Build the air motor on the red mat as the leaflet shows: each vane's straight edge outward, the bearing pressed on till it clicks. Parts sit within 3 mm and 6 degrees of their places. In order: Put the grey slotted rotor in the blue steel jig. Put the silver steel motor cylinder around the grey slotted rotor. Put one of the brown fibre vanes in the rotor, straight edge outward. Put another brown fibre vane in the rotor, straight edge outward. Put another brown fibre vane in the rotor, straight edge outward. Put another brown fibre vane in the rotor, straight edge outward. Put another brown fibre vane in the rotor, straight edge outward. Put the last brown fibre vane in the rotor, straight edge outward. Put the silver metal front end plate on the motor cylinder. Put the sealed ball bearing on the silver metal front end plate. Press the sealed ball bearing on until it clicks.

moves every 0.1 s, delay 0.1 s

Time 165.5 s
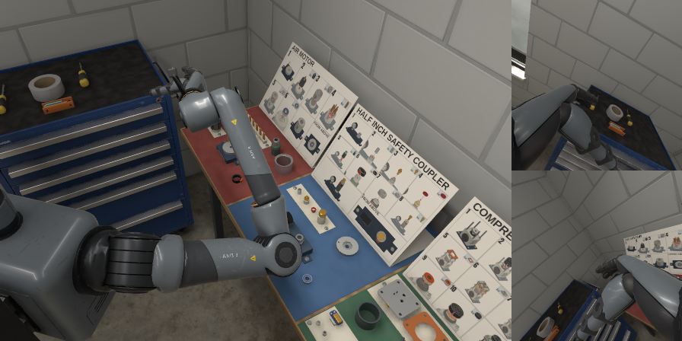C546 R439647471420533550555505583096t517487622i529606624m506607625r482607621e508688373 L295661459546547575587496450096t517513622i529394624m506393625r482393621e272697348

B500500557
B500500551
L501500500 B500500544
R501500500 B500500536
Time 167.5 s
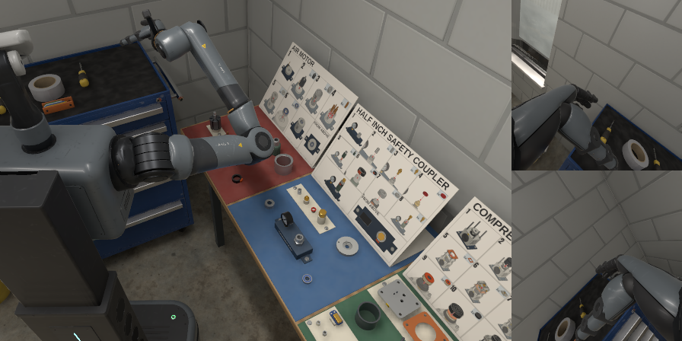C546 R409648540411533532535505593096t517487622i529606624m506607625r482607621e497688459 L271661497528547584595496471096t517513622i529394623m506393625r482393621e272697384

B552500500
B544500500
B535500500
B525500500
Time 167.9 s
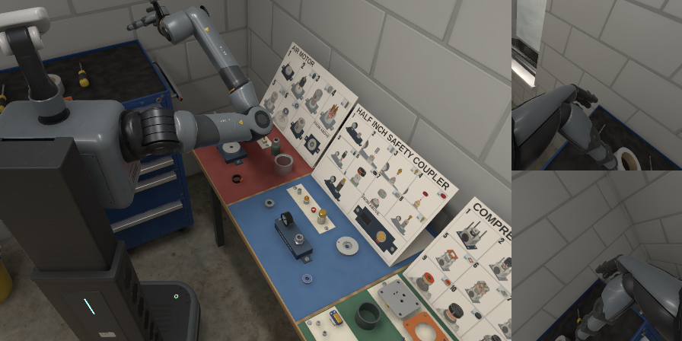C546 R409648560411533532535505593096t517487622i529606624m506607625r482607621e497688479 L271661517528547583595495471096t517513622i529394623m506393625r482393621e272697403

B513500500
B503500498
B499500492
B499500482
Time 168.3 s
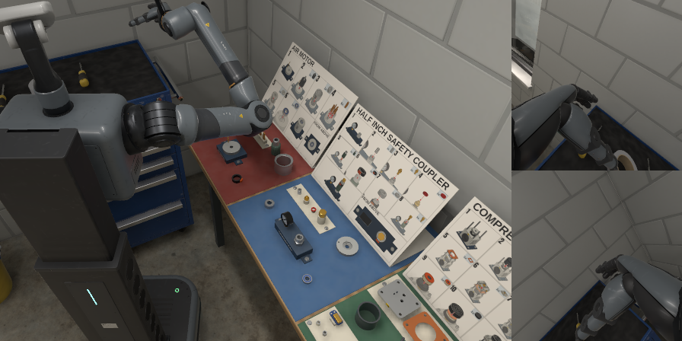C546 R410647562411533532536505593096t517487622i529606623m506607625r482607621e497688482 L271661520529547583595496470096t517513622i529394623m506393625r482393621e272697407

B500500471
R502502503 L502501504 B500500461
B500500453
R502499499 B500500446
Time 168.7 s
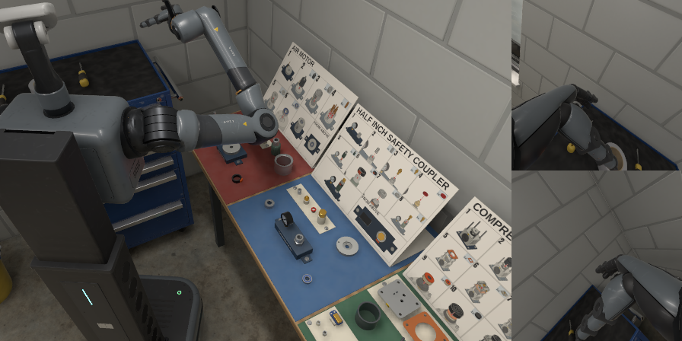C546 R425648559415533542546505589096t517487622i529606623m506607625r482607621e503688469 L283661532537547580591495460096t517513622i529394623m506393625r482393621e270697420

B500500440
B500500434
R501501500 L501500501 B500500428
R501501500 B500500423
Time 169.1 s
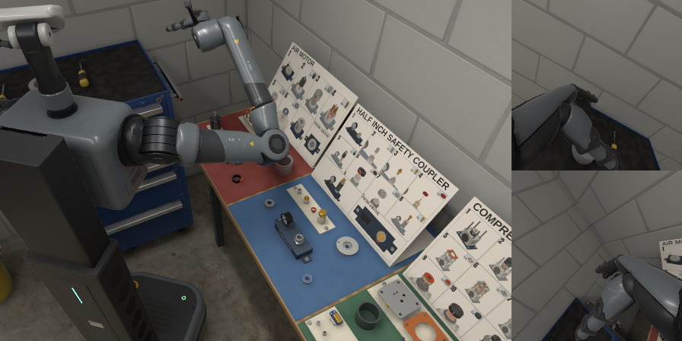C546 R450647548425533557562505578096t517487622i529606623m506607625r482607621e509688445 L306661550552547571582496443096t517513622i529394623m506393625r482393621e272696442

B500500421
B500500419
B500500417
B500500417
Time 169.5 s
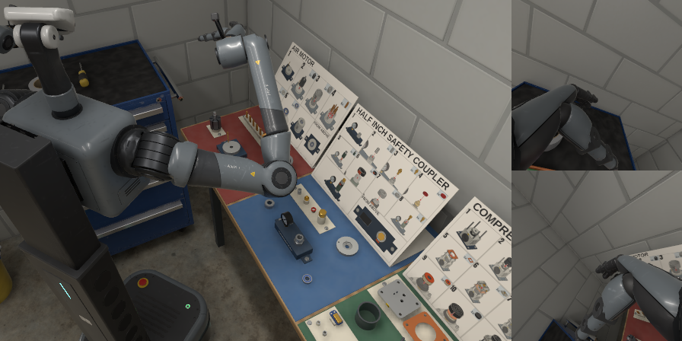C546 R478647529441533574579505561096t517487622i529606623m506607625r482607621e511688414 L338661565568547556566496425096t517513622i529394623m506393625r482393621e279696468

B500500419
B500500422
B500500426
B500500431
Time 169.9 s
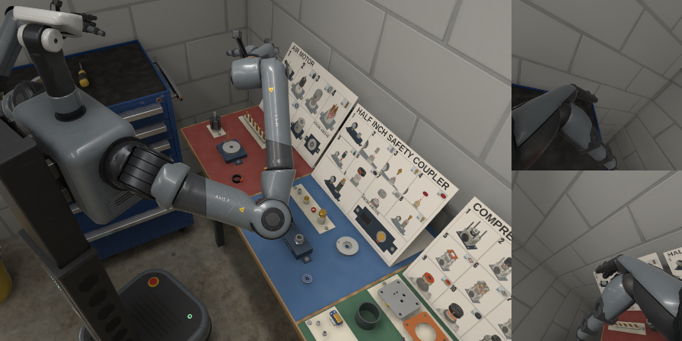C546 R500647504460533585591505541096t517487622i529606623m506607625r482607621e505688385 L372661572579547539546496412096t517513622i529394623m506393625r482393621e292696492

B500500436
B500500443
L499500500 B500500451
B500500460
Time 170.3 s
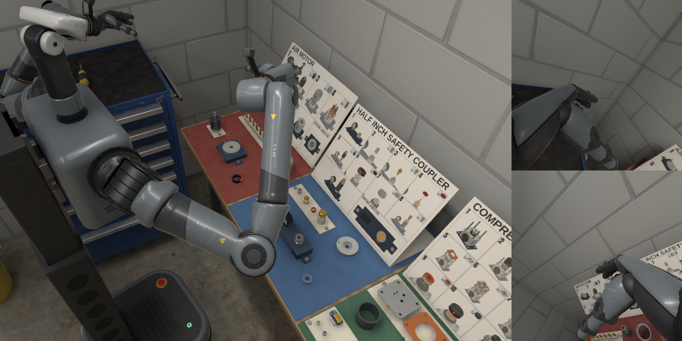C546 R512647482475533591597505524096t517487622i529606623m506607625r482607621e496688364 L398661571585547525530496405096t517513622i529394623m506393625r482393621e305696507

R499500501 B500500468
L499500501 B500500477
L498500501 B500500486
R499499502
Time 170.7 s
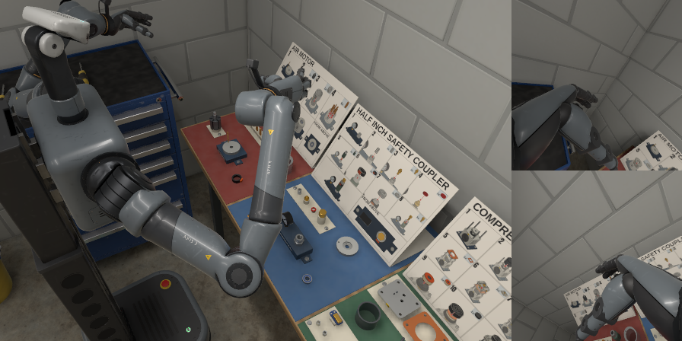C546 R516648473482533593598505517096t517487622i529606623m506607625r482607621e491688356 L409661570586547518523496403096t517513622i529394623m506393625r482393621e312696512

hold
hold
hold
hold
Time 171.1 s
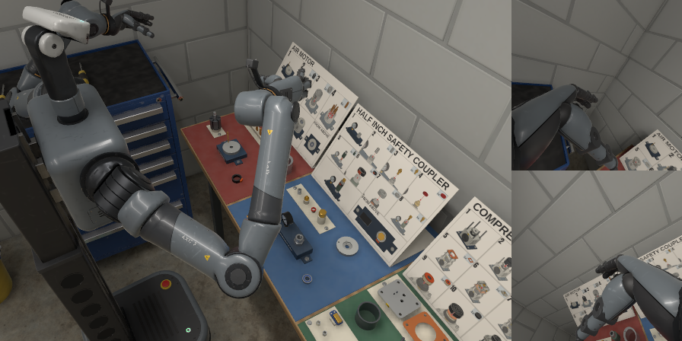C546 R516647473482533593598505517096t517487622i529606623m506607625r482607621e491688356 L409661570586547518523496403096t517513622i529394623m506393625r482393621e312697512

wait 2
Lr501513502
Lr504545493
Lr505560469
Lr503547451
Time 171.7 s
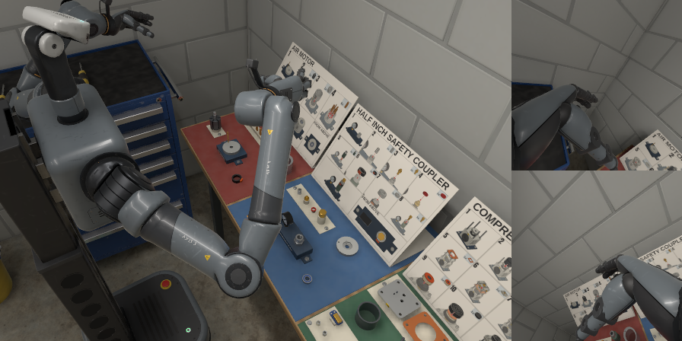C546 R516647473482533593598505517096t517487622i529606623m506607625r482607621e491688356 L409661570586547518523496403096t517513622i529394623m506393625r485426619e312697512

Lr501521456
hold
hold
L504505499502501502500t500499500i500501500m500501500r500500497
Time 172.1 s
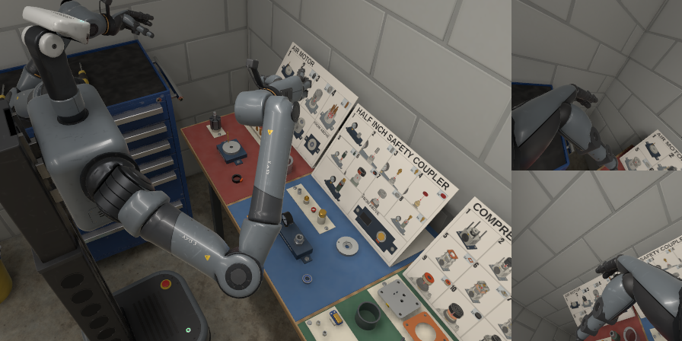C546 R516647473482533593598505517096t517487622i529606623m506607625r482607621e491688356 L409661570586547518523496403096t517513622i529394623m506393625r487460569e312697512

L509511497504503505500t500494502i499506501m500507500
L517520495507506510500t500488502i499511501m500512500
L524529493510509515500t500486501i499514501m500512500
L530537492512513518500t500489500i499512500m500512500
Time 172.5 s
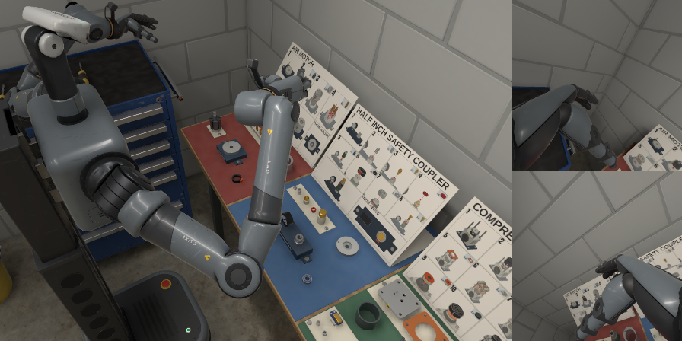C546 R516647473482533593598505517096t517487622i529606623m506607625r482607621e491688356 L414667569582555517516506402085t517504624i528403625m506402625r487460567e311694513

L534542490514515520500t500491499i500504500m500511500
L536545490513517521500t500495500i500504500m500505500
L536544490512518521500i500501500m500501500
L536544490511519520500t500492500i500505500m500502500r500500499
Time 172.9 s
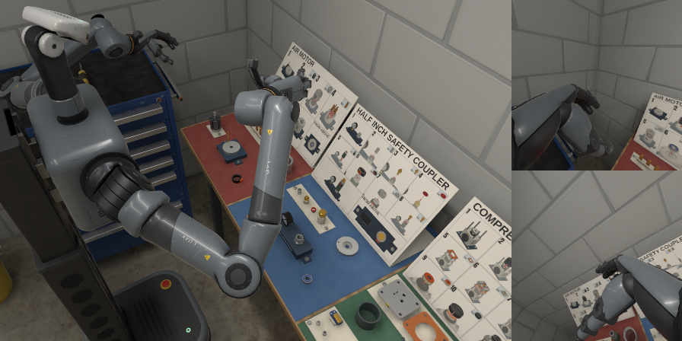C546 R516647473482533593598505517096t517487622i529606623m506607625r482607621e491688356 L428686564566575511488525404064t517493624i527412625m506413625r487460567e312685521

L536544490510520520500t500498500i500501500m500502500
L537544490508521519500t500496500i500502500m500503500
L536544491506521518500t500502500m500501500
L529539494505518515500r500500501
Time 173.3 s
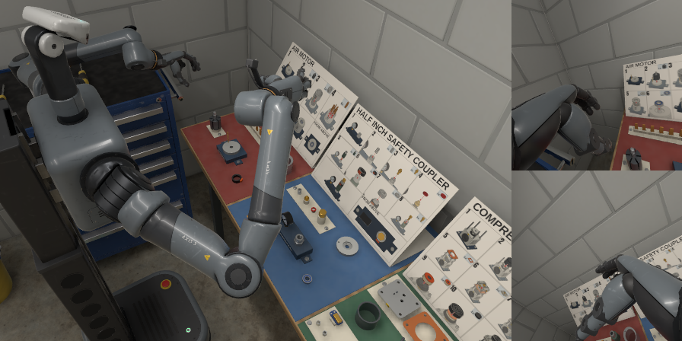C546 R516647473482533593598505517096t517487622i529606623m506607625r482607621e491688356 L444706560544590505452528417058t517489624i527415625m506415625r487460566e324669537

L521533496503514512500
L515529498502511509500e526479516
L511527500501507506500e518508511
L507524500500504503500e510520507
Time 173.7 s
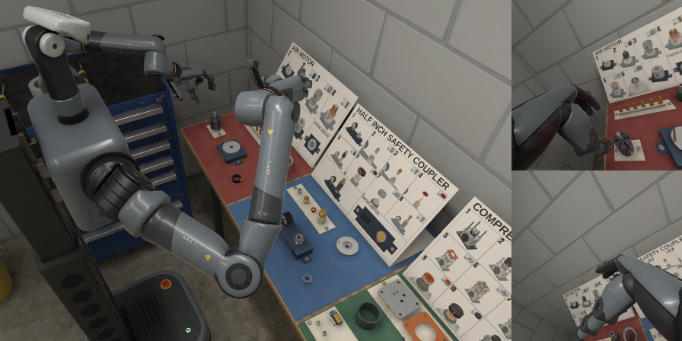C546 R516647473482533593598505517096t517487622i529606623m506607625r482607621e491688356 L452722557529596501432522430059t517491624i527415625m506415625r487460567e335661545

L503518499500502501500e504515503
L501510499
hold
hold
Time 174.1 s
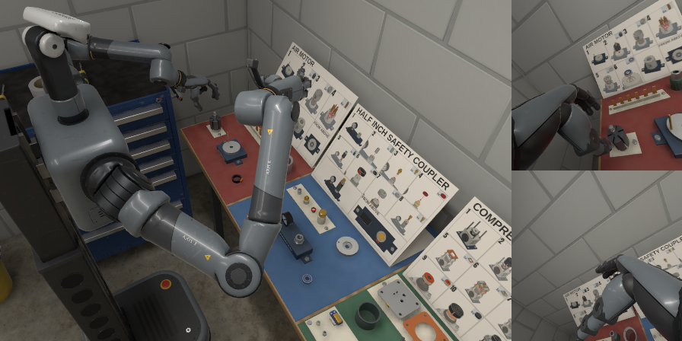C546 R516647473482533593598505517096t517487622i529606623m506607625r482607621e492688356 L453728557527596501430520432059t517491624i527415625m506415625r487460567e336666545

hold
R500500500 L501500500
L500500500
hold
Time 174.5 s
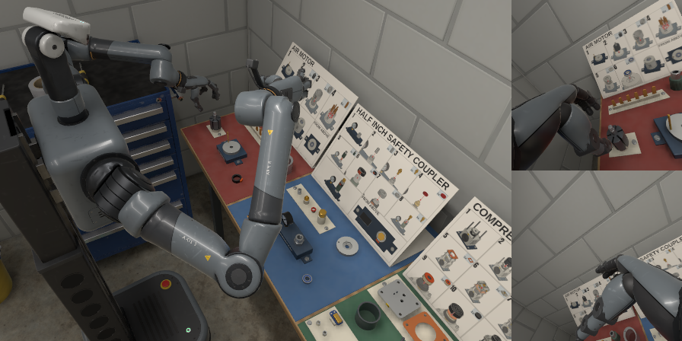C546 R516647473482533593598505517096t517487622i529606623m506607625r482607621e491688356 L454728557527596501430520432059t517491624i527415625m506415625r487460567e336666545

hold
L501503500
L502508501
L505516501
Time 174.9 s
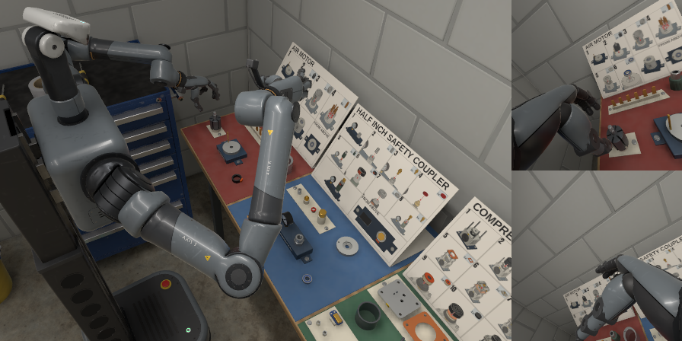C546 R516647473482533593598505517096t517487622i529606623m506607625r482607621e491688356 L454729557527596501430520432059t517491624i527415625m506415625r487460567e337668546

L507523501
L508528501
L508530500
L506528500
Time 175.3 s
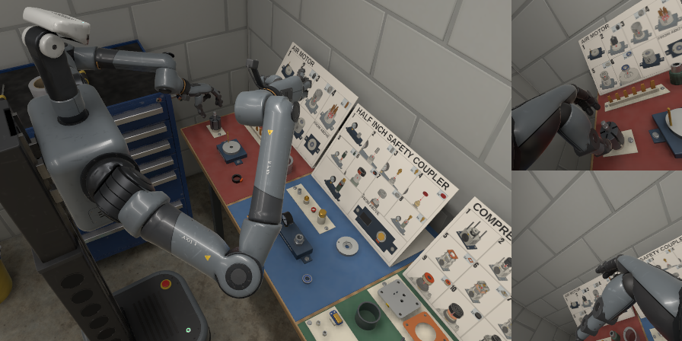C546 R516647473482533593598505517096t517487622i529606623m506607625r482607621e491688356 L457740557527596501430520432059t517491624i527415625m506415625r487460567e340680546

L504525500500501500500
L502520500
L501515500
L500509500
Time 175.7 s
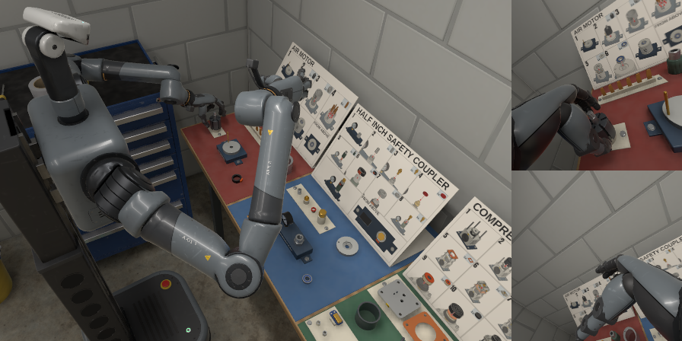C546 R516647473482533593598505517096t517487622i529606623m506607625r482607621e491688356 L458750557527596500429520432059t517491624i527415625m506415625r487460567e342686545

L500504500
hold
hold
L499500500
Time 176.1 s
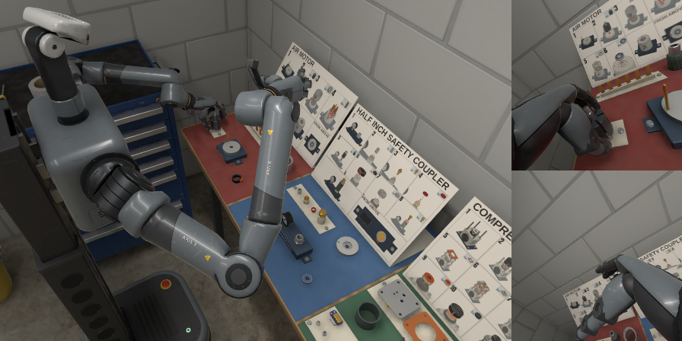C546 R516647473482533593598505517096t517487622i529606623m506607625r482607621e491688356 L459751557527596500429520432059t517491624i527415625m506415625r487460567e342687544

hold
L500500500t500497500i500502500m500503500
Lt500495500i500505500m500505500
Lm500505500
Lt500496500i500505500m500505500
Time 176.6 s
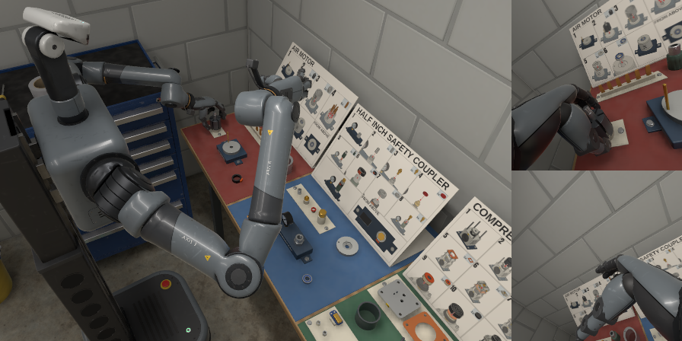C546 R516647473482533593598505517096t517487622i529606623m506607625r482607621e491688356 L458752557527596500429520432053t517488624i527418625m506419625r487460567e342687544

Lt500496500i500505500m500505500
Lt500496500i500505500m500505500
Lt500496500i500505500m500505500
Lt500496500i499505500m500505500
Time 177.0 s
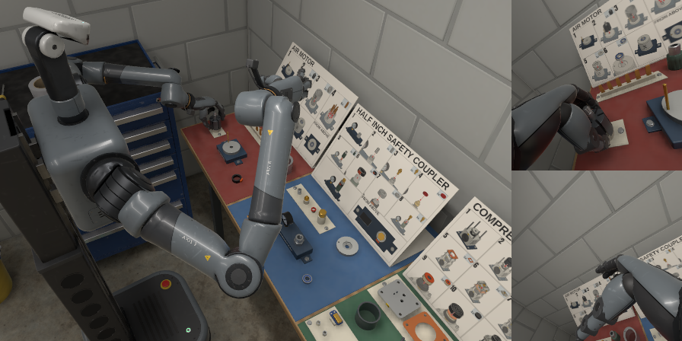C546 R516647473482533593598505517096t517487622i529606623m506607625r482607621e491688356 L458752557527596500429520432042t517483624i526424625m506425625r487460567e342687544

Lt500496500i500501500m500500499
Lt500488498i500506499m500506498r500500498
Lt502476494i499512497m500512496r500500497
Lt503466489i499518495m500518494r500500497
Lr500500497
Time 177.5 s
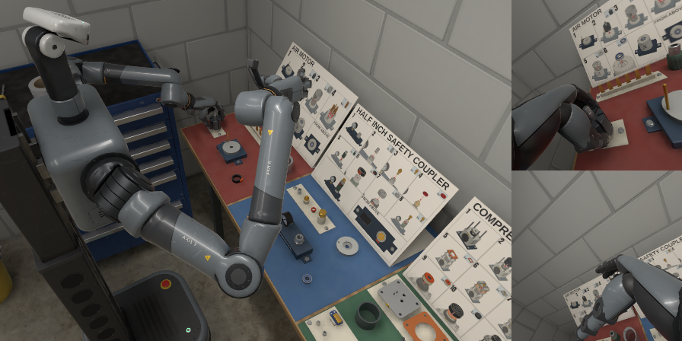C546 R516647473482533593598505517096t517487622i529606623m506607625r482607621e491688356 L458752557527596500429520432037t517480623i526426625m506427624r487460565e342687544

Lt503466489i498519495m500518494r500500497
L500499500r500500497
L500497500r500500497
L500494500
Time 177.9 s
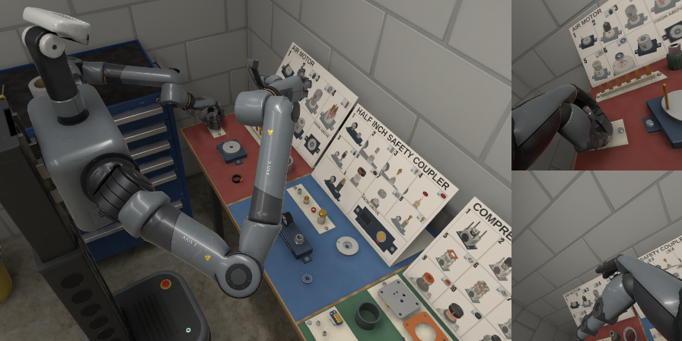C546 R516647473482533593598505517096t517487622i529606623m506607625r482607621e491688356 L458751557527596500429520432036t517480624i526427624m506427624r487460561e342687545

L501486498r500499497
L503476494
L506467487500502499500
L509463480500503500500t505465488r500499498
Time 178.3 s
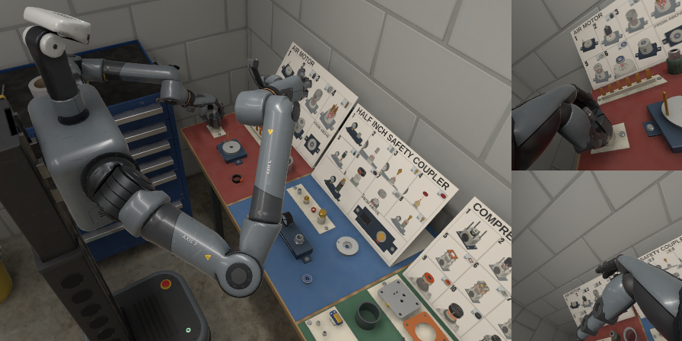C546 R516647473482533593598505517096t517487622i529606623m506607625r482607621e491688356 L459745556527596500429520432036t516480624i526427624m506427624r487459558e342682546

L514464471500504500500
L519470463500505500500e516508504
L521480458500506500500
L522489456500507500500
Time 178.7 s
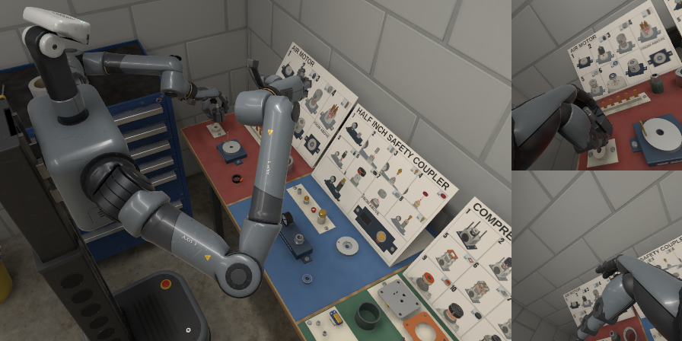C546 R516647473482533593598505517096t517487622i529606623m506607625r482607621e491688356 L466732542527596498425520437036t516480624i526427624m506427624r486458556e348684548

L521498458500507500500
L518504463500506500500
L513511472500504500500
L508515483500502500500
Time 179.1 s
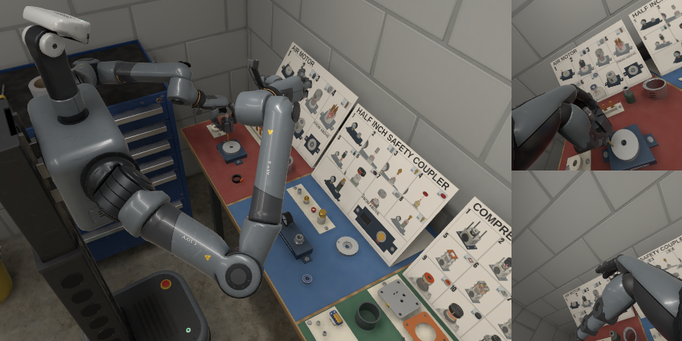C546 R516647473482533593598505517096t517487622i529606623m506607625r482607621e491688356 L475732526527596496419520445036t516480624i526427624m506427624r486458556e359693547

L503518492
L500518498500501499500
L498514500
L498508501
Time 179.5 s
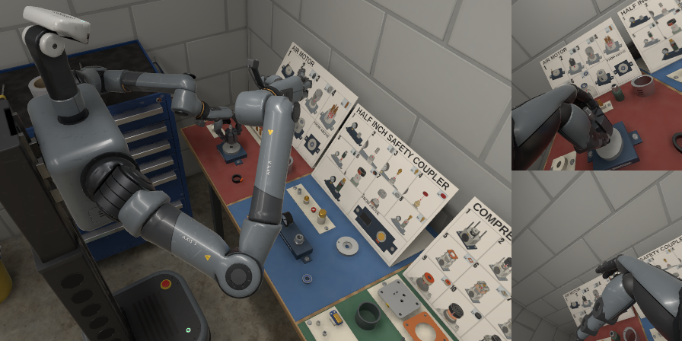C546 R516647473482533593598505517096t517487622i529606623m506607625r482607621e491688356 L476740522527596495418520446036t516480624i526427624m506427624r486458556e359697546

hold
hold
L500498499
Lt506465488r500499500e500504498
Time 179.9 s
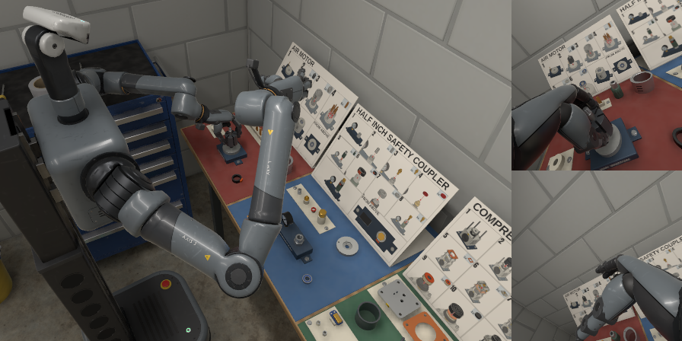C546 R516647473482533593598505517096t517487622i529606623m506607625r482607621e491688356 L476742523527596495418520446036t516480624i526427624m506427624r486458556e359697546

hold
hold
hold
hold
